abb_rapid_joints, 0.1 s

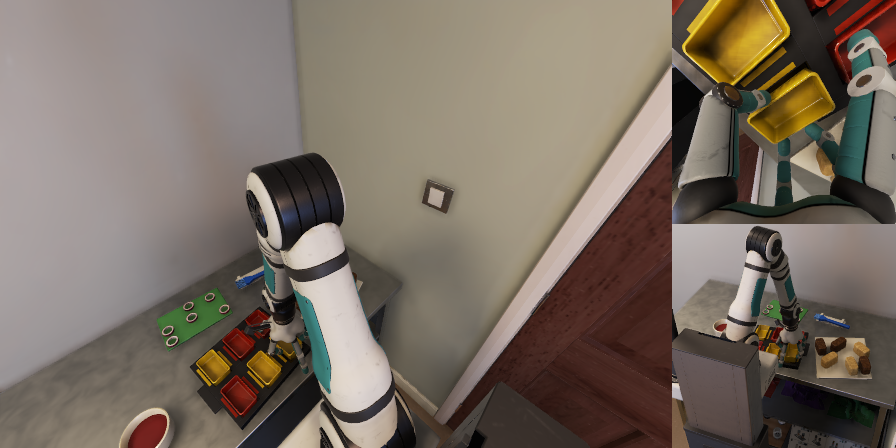R joints 12 23 139 -3 15 74, 406 -79 63, 5 -3 -100, 12 -99 3, 59, tips 0 -38 146, 97 -31 140, 21 30 147, -22 31 146, -98 -32 141. Torso joints 727. Base. Camera 2 125 866, 55 -56 -62, -71 -70 0
MoveAbsJ [12.4,22.7,138.5,-3.1,15.3,73.9], vmax, fine, tool0;
g_MoveTo 59.2;
Set_thumb [0.0,-38.1,146.4];
Set_index [97.3,-31.4,140.5];
Set_middle [21.2,30.5,146.8];
Set_ring [-22.0,30.6,146.3];
Set_little [-97.5,-31.6,141.0];
Set_torso [727.1];
Set_base [0.0,0.0,0.0];

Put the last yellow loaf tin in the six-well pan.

MoveAbsJ [12.3,25.2,138.2,-3.5,13.2,74.4], vmax, fine, tool0;
g_MoveTo 44.8;
Set_thumb [0.0,-34.4,145.3];
Set_index [97.7,-31.5,140.0];
Set_middle [19.4,27.3,145.8];
Set_ring [-20.7,28.2,145.5];
Set_little [-97.5,-31.6,141.1];
Set_base [0.0,0.1,0.0];
